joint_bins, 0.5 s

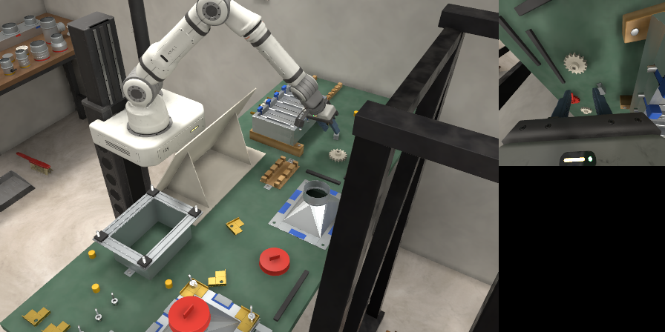R joints -24 37 100 48 21 79, 629 320 107, 30 43 -85, -95 19 -24, 40. Torso joints 532. Base. Camera 1162 -929 1051, -44 63 -64, 82 57 -1

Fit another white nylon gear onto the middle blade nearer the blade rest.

140 162 82 115 172 173 94 128 128 128 128
